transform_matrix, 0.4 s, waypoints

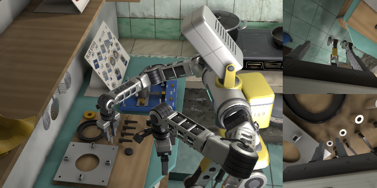R 528 -184 52, 0 0 -100, -73 -69 0, 32. L 340 250 321, 0 0 -100, 0 -100 0, 110. Base. Camera 467 1188 1338, -6 -79 -61, -99 11 -5
right matrix: 0.687 -0.727 0.000 0.528 -0.727 -0.687 0.004 -0.184 -0.003 -0.002 -1.000 0.052; gripper: 0.032
left matrix: 1.000 0.001 0.001 0.340 0.001 -1.000 0.000 0.250 0.001 0.000 -1.000 0.321; gripper: 0.110
base: 0.000 0.000 0.000

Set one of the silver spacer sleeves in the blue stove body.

right matrix: 0.694 -0.720 0.001 0.528 -0.720 -0.694 0.005 -0.184 -0.003 -0.004 -1.000 0.042
left matrix: 1.000 0.002 0.001 0.340 0.002 -1.000 0.000 0.250 0.001 0.000 -1.000 0.321
